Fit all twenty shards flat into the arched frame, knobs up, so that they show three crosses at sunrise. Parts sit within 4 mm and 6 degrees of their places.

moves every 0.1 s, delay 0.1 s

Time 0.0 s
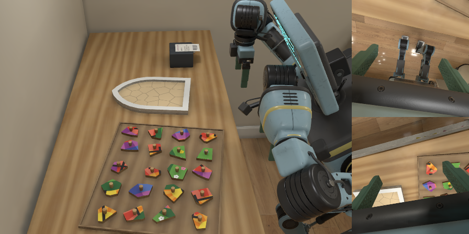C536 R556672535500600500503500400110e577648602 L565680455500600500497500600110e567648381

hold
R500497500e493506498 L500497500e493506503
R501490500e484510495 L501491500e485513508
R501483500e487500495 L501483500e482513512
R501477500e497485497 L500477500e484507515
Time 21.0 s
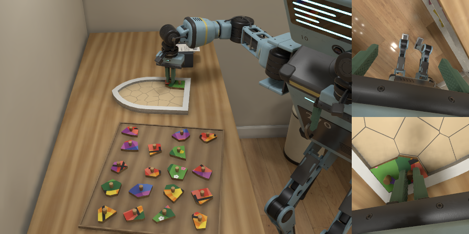C536 R494721608500600500405500532011e568669627 L600658434500600500434500575110e641639380

hold
hold
R500500500500500500516
hold
hold
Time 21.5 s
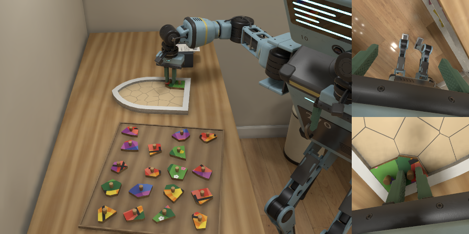C536 R494721608500600500405500532027e568669627 L600658434500600500434500575110e641639380

hold
R500495500500501500500
R500487500500502500500
R500484495500504500500
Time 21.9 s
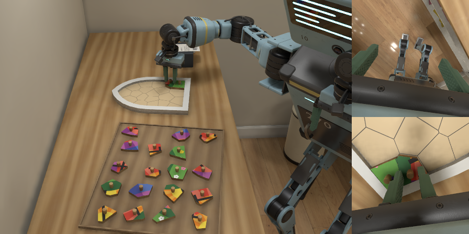C536 R494718608500600500406500533027e568669627 L600658434500600500434500575110e641639380

R498487487500507500500
R496492475500509500500
R495496463500510500500e483501494
R494498454500510500500e479501492
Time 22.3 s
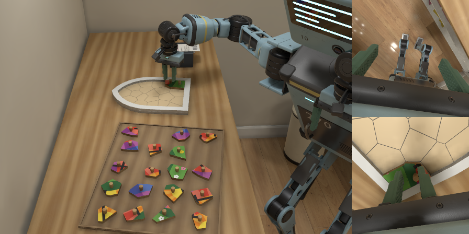C536 R493714597500600500411500545027e563668625 L600658434500600500434500575110e641639380

R494499449500510500500e473501489
R493500446500510500500
R493500445500510500500
R494501445500510499500
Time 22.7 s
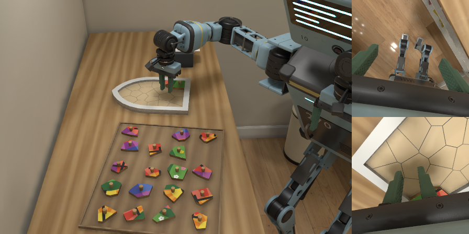C536 R490714575500600501418500558027e551667620 L600658434500600500434500575110e641639380

R493500445499510500500
R493500445499510500500
R493500445500510500500
R493500445500510500500
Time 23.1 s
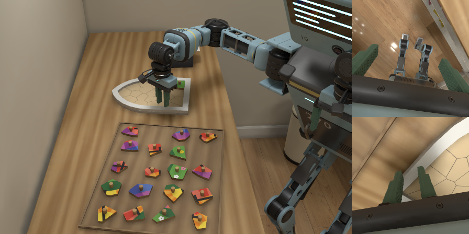C536 R486714550500600500428500570027e535665608 L600658434500600500434500575110e641639380

R493500446500510500500
R493499446499510500500
R494499445499510501500
R494500446500510501500e474495459
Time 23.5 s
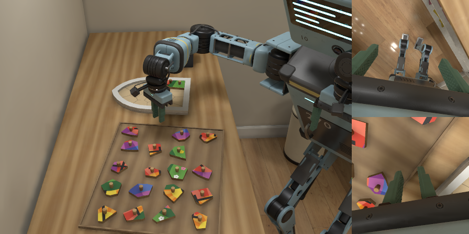C536 R483714527500600500440500580027e522665592 L600658434500600500434500575110e641639380

R493500446500510500500e476493456
R493499445500510500500
R494500445500510500500
R493500446499510501500
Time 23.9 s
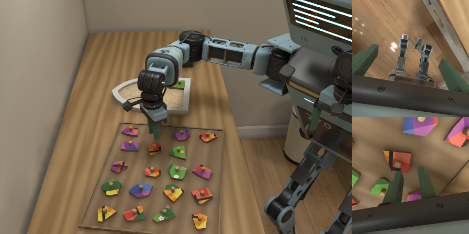C536 R480714503501600501453500588027e512663572 L600658434500600500434500575110e641640380

R493500446499510501500
R494500446500510500500
R494500445500509500500
R494500446500509500500
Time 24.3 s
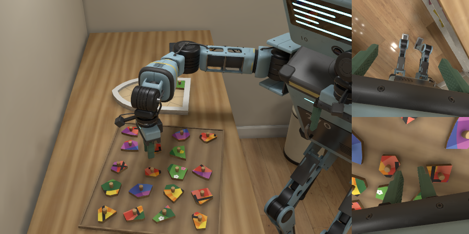C536 R477714479501600500466500594027e508663548 L600658434500600500434500575110e641640380

R494500449499510501500
R494502454499510501500
R495505462500509501500
R496507473500508501500
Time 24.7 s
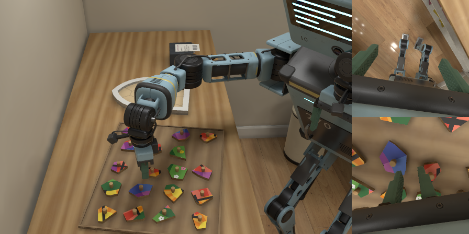C536 R474715459500600500481500598027e511663526 L600658434500600500434500575110e641640380

R497507484500505501500
R498505493500503500500
hold
hold
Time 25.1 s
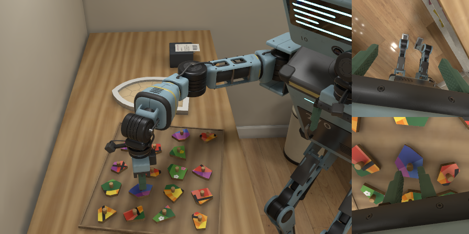C536 R474717454500600500486500599027e513664520 L600658434500600500434500575110e641640380

R500500500
hold
R498501500
R496502500
R496504500
R498508499
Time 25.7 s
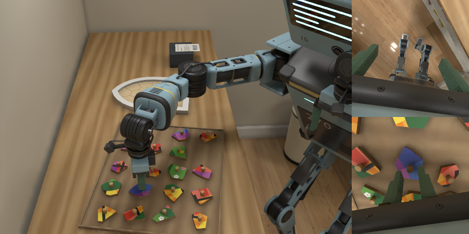C536 R472718454500600500486500599027e513664519 L600658434500600500434500575110e641640380

R499510499
R500509500
R500506500
R500504500
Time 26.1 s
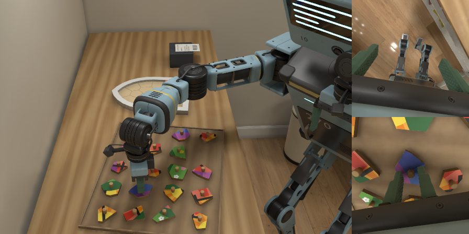C536 R472722454500600500486500599027e513666519 L600658434500600500434500575110e641640380

hold
hold
R500500500500500500480
hold
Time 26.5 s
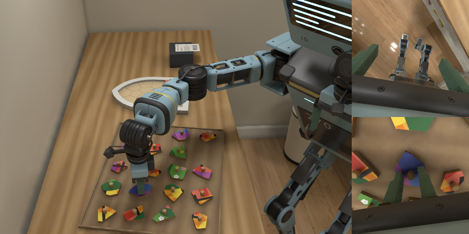C536 R472723454500600500486500599026e513666518 L600658434500600500434500575110e641640380

hold
hold
hold
R500500500500500500496
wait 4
R500490501
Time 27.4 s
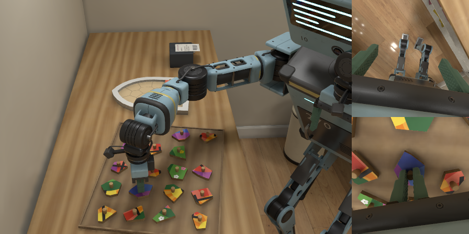C536 R472722454500600500486500599011e513666518 L600658434500600500434500575110e641640380

R500480501
R499476505499497500500
R498479512500493500500
R495484524500491500500
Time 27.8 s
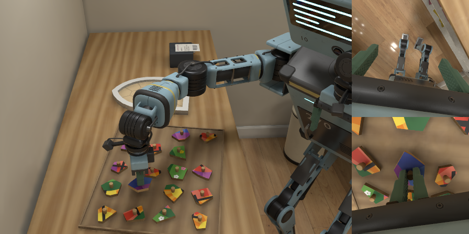C536 R472713457500600500481500598011e512662522 L600658434500600500434500575110e641640380

R493491535500490500500
R491496545500490500500e491494544
R490499549500490500500e493498546
R490500551500489499500e496501546
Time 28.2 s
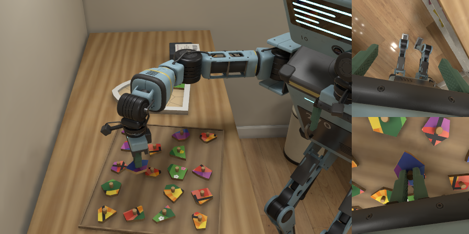C536 R468711475499600500466500594011e509660540 L600658434500600500434500575110e641639380

R490501551500489499500
R490500551500489500500
R490500551501490500500
R490500551501490500500
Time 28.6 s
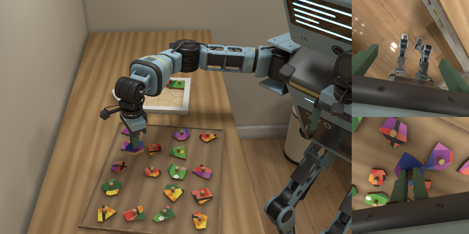C536 R465711494500600500453500588011e509661555 L600658434500600500434500575110e641639380

R489500551500489500500
R489500551500489500500
R490500551500490500500
R490500551500490500500
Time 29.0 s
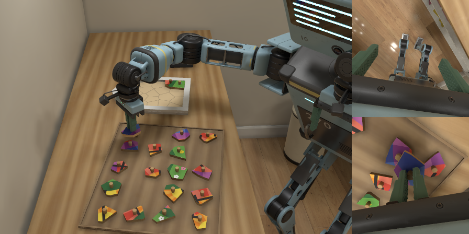C536 R460711517500600500439500579011e512662571 L600658434500600500434500575110e641639380

R490500551501489500500
R490500552501489500500
R490501551500490500500
R490500551500490500500
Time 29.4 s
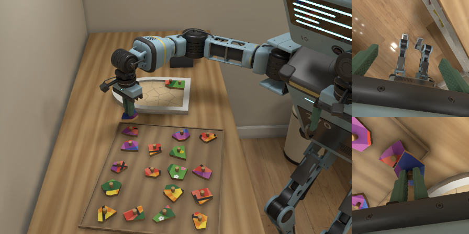C536 R456711539500600500427500568011e517663583 L600658434500600500434500575110e641639380

R490500551500489500500
R489500551501489500500
R489500551501490500500
R490500551500490500500
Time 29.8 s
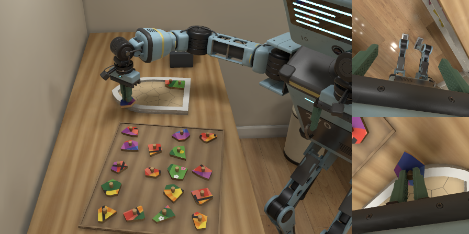C536 R451711565500600500416500554011e522664593 L600658434500600500434500575110e641639380

R490500550500489500500
R491500548501489500500
R492501543501489501500
R493504533500490501500e500497500
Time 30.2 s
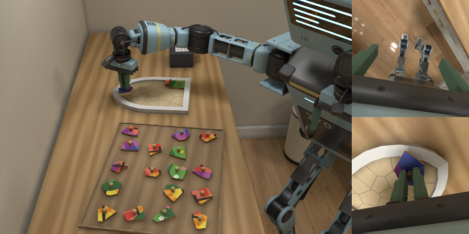C536 R448711585500600500408500540011e523664595 L600658434500600500434500575110e641639380

R495508523500491500500
R497512512501494500500
R499515505501497500500
R500510502
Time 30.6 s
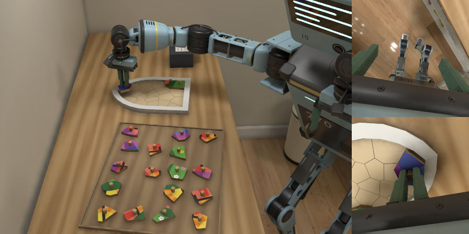C536 R446715592500600500405500531011e523664594 L600658434500600500434500575110e641639380

hold
hold
hold
R499500500500499500500
R498501500
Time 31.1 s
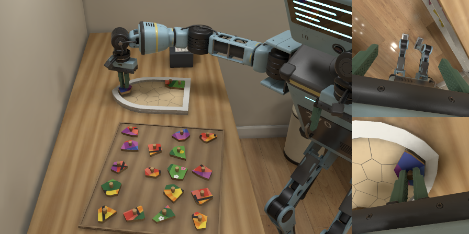C536 R446717592500600500405500531011e523665594 L600658434500600500434500575110e641639380

R499503500
R500505501
R500506501
R500505500
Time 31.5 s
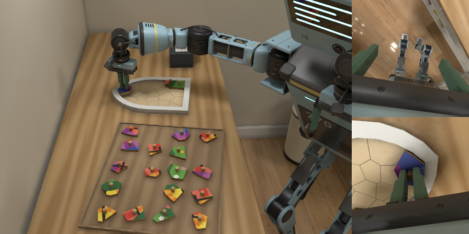C536 R446718592500600501405500530011e523665594 L600658434500600500434500575110e641639380

R499504499
R499504500
R499503500
R499502500
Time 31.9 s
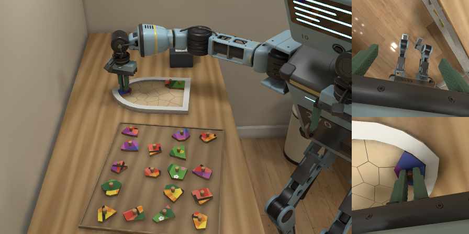C536 R446720592500600500405500530011e522665593 L600658434500600500434500575110e641639380

hold
hold
R500500500
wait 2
R500500500500500500516
hold
